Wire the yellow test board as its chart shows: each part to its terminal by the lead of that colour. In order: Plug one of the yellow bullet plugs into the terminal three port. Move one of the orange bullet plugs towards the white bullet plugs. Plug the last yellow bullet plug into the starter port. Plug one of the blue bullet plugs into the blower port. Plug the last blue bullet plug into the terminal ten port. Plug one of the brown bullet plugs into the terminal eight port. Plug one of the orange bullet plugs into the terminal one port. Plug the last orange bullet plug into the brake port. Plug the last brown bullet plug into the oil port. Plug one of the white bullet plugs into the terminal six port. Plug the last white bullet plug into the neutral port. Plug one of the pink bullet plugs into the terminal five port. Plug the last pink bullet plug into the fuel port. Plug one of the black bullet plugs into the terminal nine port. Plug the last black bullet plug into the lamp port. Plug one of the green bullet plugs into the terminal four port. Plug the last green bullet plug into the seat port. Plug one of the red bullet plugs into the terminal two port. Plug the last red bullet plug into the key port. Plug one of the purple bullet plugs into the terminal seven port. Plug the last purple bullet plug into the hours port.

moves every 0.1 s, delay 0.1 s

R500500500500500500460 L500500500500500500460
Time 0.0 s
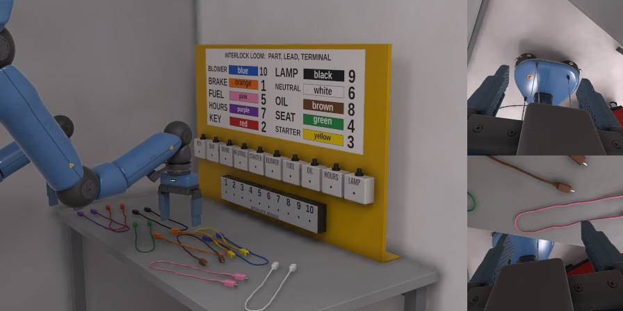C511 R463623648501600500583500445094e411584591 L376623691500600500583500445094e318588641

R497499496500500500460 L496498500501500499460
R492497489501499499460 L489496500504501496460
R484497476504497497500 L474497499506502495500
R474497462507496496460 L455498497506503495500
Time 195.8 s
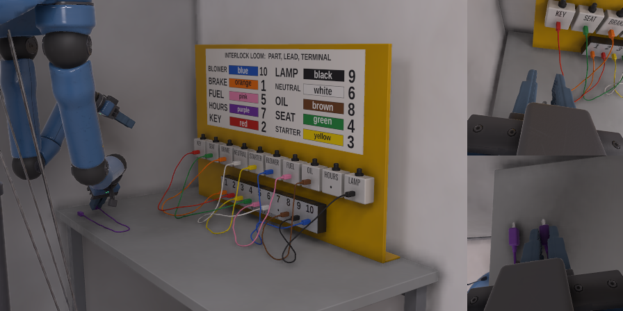C511 R377644780457573553577500564013e400590670 L409577801572558539548500412024e339597725

R523446487500509501500
R532455482500513500500
R544472474499517500500
R553486469499520500500
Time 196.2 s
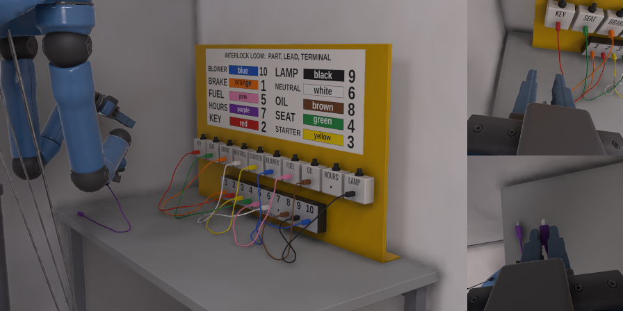C511 R388622774464573558585500553013e402593662 L409577801572557539548500412024e339597725

R556494466500522500500
R556498466500523500500
R555500466500525500500
R555500466500526499500
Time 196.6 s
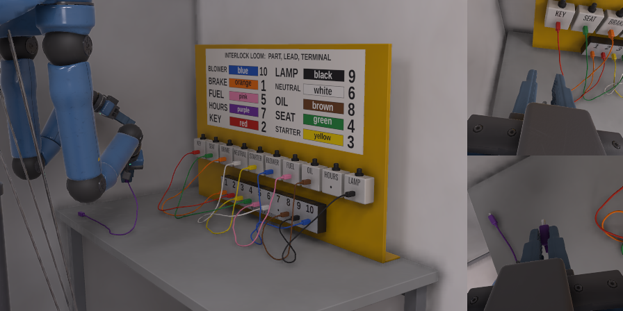C511 R412617760484573566597501523013e402596646 L409577801572558539548500412024e339597725

R555501466500527499500
R556501466500527500500
R556501465499527500500
R556502464499527499500
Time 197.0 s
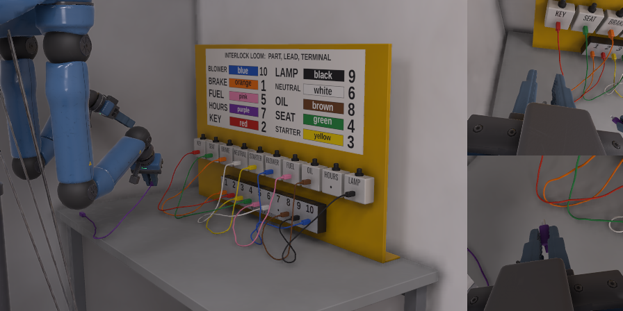C511 R436617745510573568599501484013e399597635 L409577801572557539548500412024e339597725

R556501463500527499500
R556501463500526500500
R556501463499525500500
R557502463499523499500
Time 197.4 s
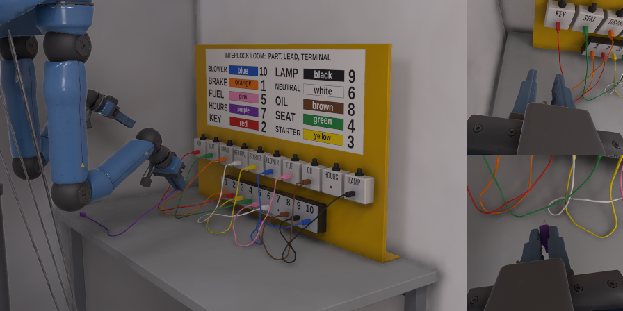C511 R460617729536573558585501447013e396597631 L409577801572557539548500412024e339597725

R558503465499521499500
R560506470500518500500
R562510477500516500500
R562515490499512499500
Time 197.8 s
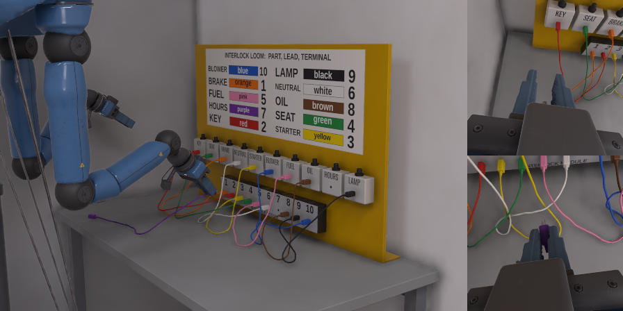C511 R485619714552573544565501424013e399597635 L409577801572557539548500412024e339597725

R560520506499506499500
R556525515500502500500
R552527516
R543523512
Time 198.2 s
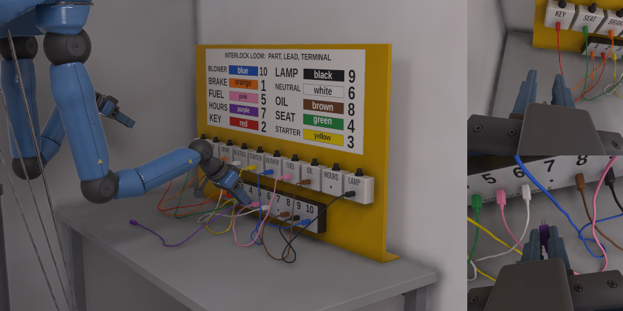C511 R511627715556573538556500417013e414595646 L409577801572558539548500412024e339597725

R530516507
R517509503
R506504501
hold
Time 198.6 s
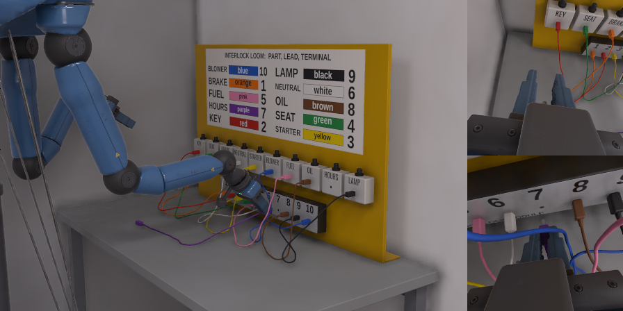C511 R525635718556573538556500417013e425591652 L409577801572558539548500412024e339597725

hold
hold
R505500503
R510501506500500499500
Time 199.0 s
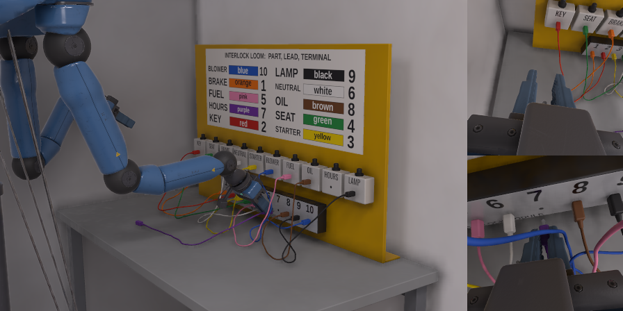C511 R525635718556573538556500417013e425591652 L409577801572557539548500412024e339597725

R511500507
R509500507
R509500507
R512499508
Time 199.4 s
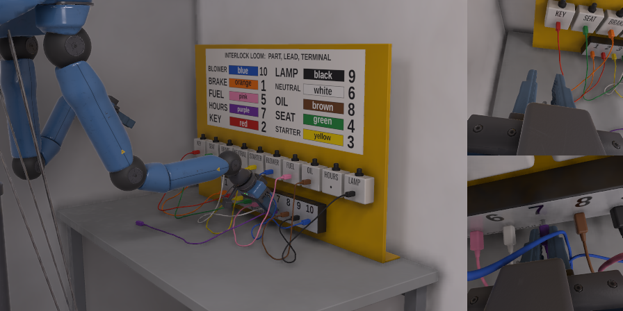C511 R529636721557573538556500417013e429589655 L409577801572558539548500412024e339597725

R516499510
R514500509
R512500507
R511500506
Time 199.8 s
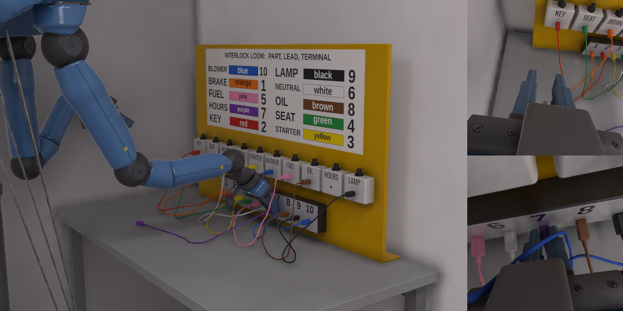C511 R531635722556574537556500417013e432588657 L408576800572557539548500412024e339597725

R506500503
R501500500
R500500499
hold
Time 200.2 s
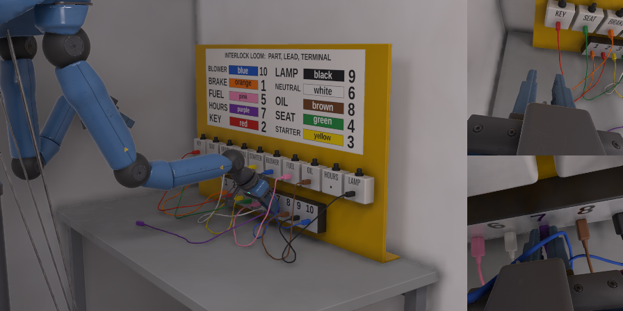C511 R531635722556574538556500417013e431588656 L409577801572557539548500412024e339597725

hold
hold
R501500500501500500511
hold
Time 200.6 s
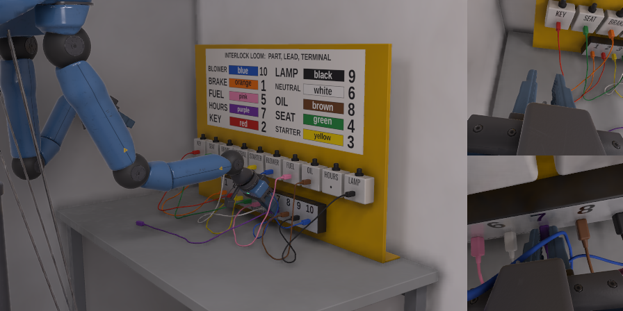C511 R531636722557573538556500417013e431588656 L409577801572557539548500412024e339597725

hold
hold
R500500500
hold
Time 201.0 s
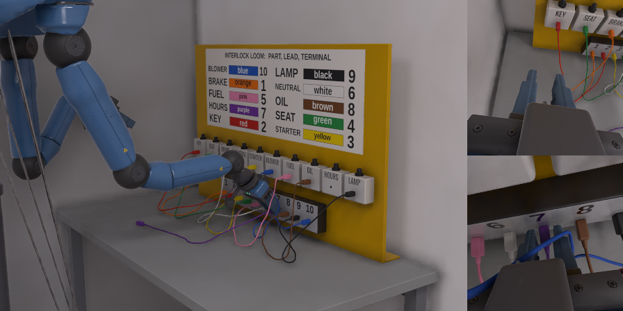C511 R531635722557573538556500417024e431589656 L409577801572557539548500412024e339597725

R499499499
R493496496
R486492491
R473485482499499500500
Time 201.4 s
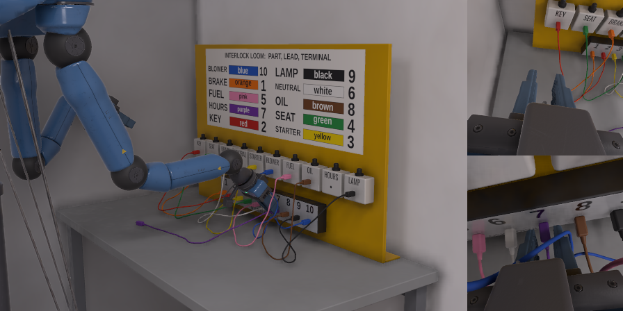C511 R529634721557573538556500417024e429589655 L409577801572558539548500412024e339597725

R462478476499497500500
R455475474499491501500
R451477478499484502500
R446484492498478502500
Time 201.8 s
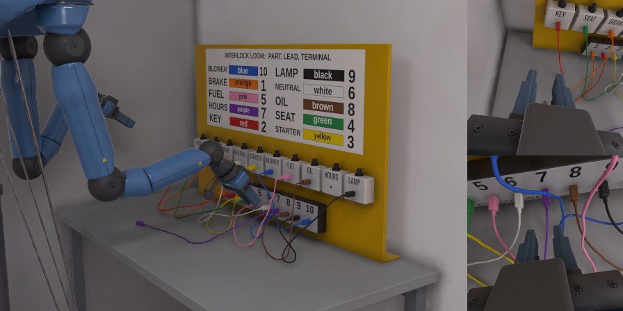C511 R512625711552574542563500423024e416595646 L409577801572557539548500412024e339597725

R444493508498475503500
R444499519497472503500
R445502524496470502500
R447503525496469502500
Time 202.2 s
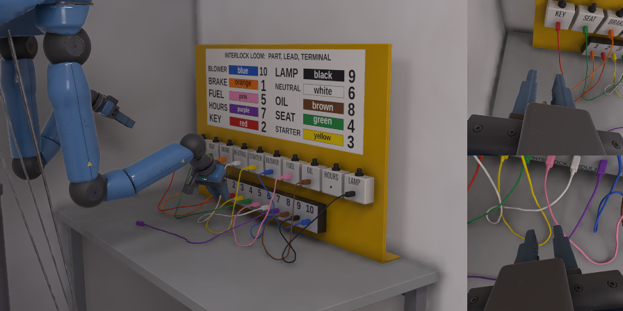C511 R487622714530578555588499453024e406596639 L409577801572558539548500412024e339597725

R447503525496468502500
R448503524496467502500
R448504523496467501500
R449504523496468500500
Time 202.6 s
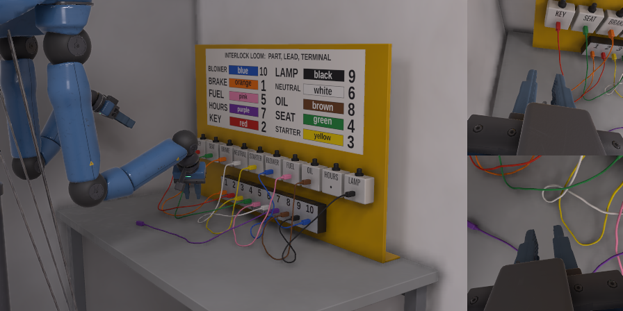C511 R464624725501582558600499498024e405596640 L409577801572558539548500412024e339597725

R449504522496468500500
R448503522496469499500
R447504523496470499500
R447506523496472499500
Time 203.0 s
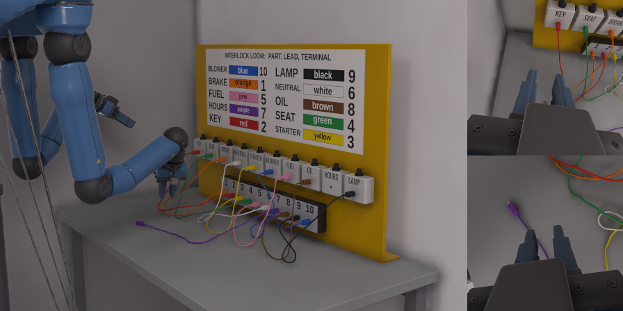C511 R442625734478585547590499544024e407596645 L409577801572558539548500412024e339597725

R449510522497475498500
R460523517498479498500
R474535511499484499500
R488532505500491500500
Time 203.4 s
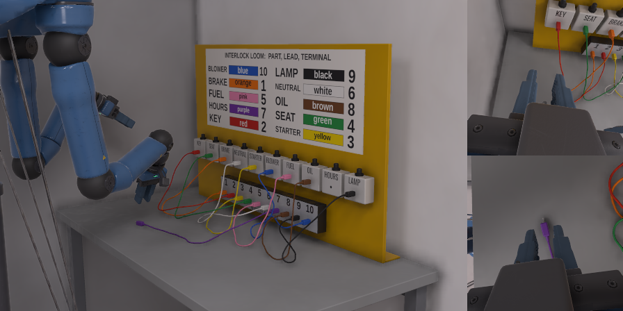C511 R422633743466588533569500572024e408595652 L409577801572558539548500412024e339597725

R497523501
R500512500500499500500
hold
hold
